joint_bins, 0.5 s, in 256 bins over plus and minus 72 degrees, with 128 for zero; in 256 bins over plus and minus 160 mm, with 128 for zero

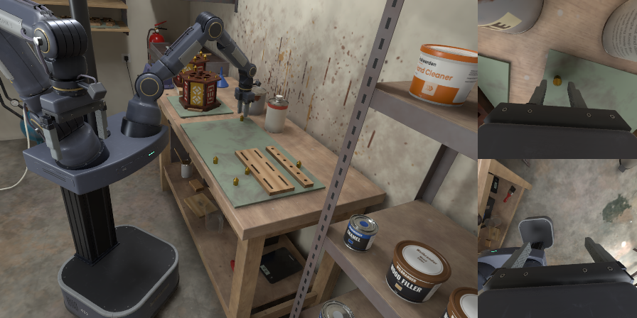R joints 9 -7 3 102 -20 84 -4, 330 -330 1187, 0 0 -100, 0 -100 0, 110. L joints 39 32 -32 83 10 51 -7, 286 632 936, 0 0 -100, 89 -46 0, 42. Torso joints 578. Base. Camera 897 -730 1546, -35 79 -51, 89 45 10

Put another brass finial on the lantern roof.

128 128 128 128 128 128 128 255 130 132 129 128 130 124 127 97 128 128 128 128
